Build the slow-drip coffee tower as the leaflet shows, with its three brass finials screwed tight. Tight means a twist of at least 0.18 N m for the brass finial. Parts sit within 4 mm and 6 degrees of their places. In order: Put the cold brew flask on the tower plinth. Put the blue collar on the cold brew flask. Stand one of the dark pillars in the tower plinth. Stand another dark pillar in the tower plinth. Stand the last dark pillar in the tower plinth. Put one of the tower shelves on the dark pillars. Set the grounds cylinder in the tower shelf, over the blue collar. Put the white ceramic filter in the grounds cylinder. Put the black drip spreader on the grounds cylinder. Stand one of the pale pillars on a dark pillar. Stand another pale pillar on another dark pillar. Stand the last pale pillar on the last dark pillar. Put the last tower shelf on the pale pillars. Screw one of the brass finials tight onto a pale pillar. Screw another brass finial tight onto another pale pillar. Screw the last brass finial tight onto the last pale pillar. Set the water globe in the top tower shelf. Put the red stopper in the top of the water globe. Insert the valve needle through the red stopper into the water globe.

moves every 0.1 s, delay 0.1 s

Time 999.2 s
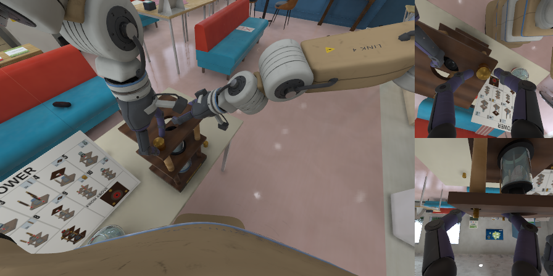C554 R480582336435562544445500417062t500459646i500538646e578519298 L469573301500600499495500400038t500527645i500473646e421477280 E504554

L501499499500447500500e500503504
L500499499501444500500
L500498498501446500500
L500499498500445500500
L500499499500445500500
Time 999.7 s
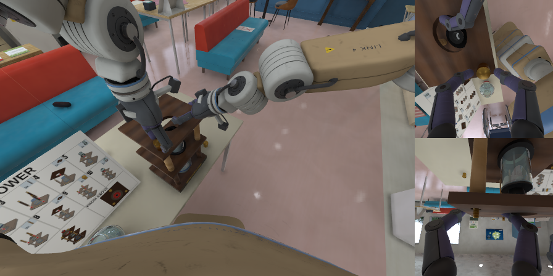C554 R480582336435562544445500417062t500459646i500538646e578519298 L469573301500600500577500436038t500527645i500473646e420479282 E504554

L500499499500444500500e499504504
L501498499500445500500
L501499498500444500500
L500499498500445500500
L500499498500446500500e500503504
